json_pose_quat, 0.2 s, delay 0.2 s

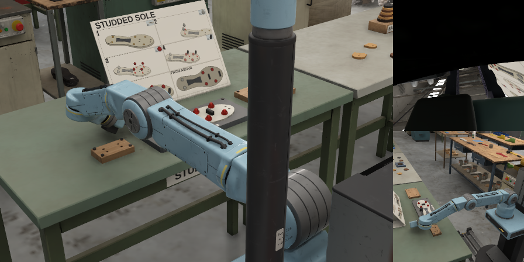R 786 -121 895, 3 -81 -59, 100 4 1, 30. Base. Camera -486 617 1608, 71 -54 -45, -61 -79 -3
{"arm": {"position": [0.786, -0.121, 0.895], "rotation": [0.329, 0.620, 0.640, -0.313], "gripper": 0.030}, "base": [0.000, 0.000, 0.000]}

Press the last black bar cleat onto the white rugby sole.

{"arm": {"position": [0.785, -0.122, 0.910], "rotation": [0.333, 0.632, 0.628, -0.310], "gripper": 0.001}}
